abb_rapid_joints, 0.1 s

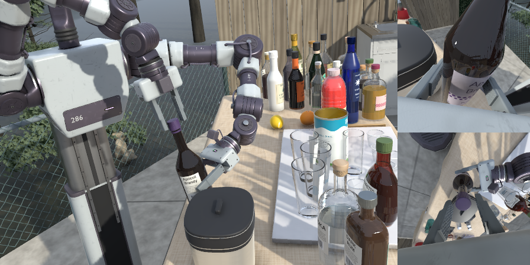R joints 147 -9 -123 107 -29 31 -147, 420 112 329, 15 14 -98, -1 99 14, 48. L joints 85 61 -121 109 -4 31 48, 447 120 152, 5 -92 -39, -99 1 -15, 74. Torso joints 863. Camera 1226 -317 678, -78 49 -39, 57 81 -13
T_ROB_R: MoveAbsJ [147.3,-8.7,-123.1,106.9,-28.9,30.8,-146.7], vmax, fine, tool0;
T_ROB_R: g_MoveTo 48.0;
T_ROB_L: MoveAbsJ [85.1,60.9,-121.1,109.0,-3.9,31.0,47.7], vmax, fine, tool0;
T_ROB_L: g_MoveTo 74.2;
Set_torso [862.8];

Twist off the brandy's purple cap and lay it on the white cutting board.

T_ROB_R: MoveAbsJ [147.3,-8.6,-123.1,107.1,-28.9,30.7,-146.5], vmax, fine, tool0;
T_ROB_L: MoveAbsJ [85.2,61.1,-121.0,109.1,-3.9,31.0,47.8], vmax, fine, tool0;
T_ROB_L: g_MoveTo 64.5;
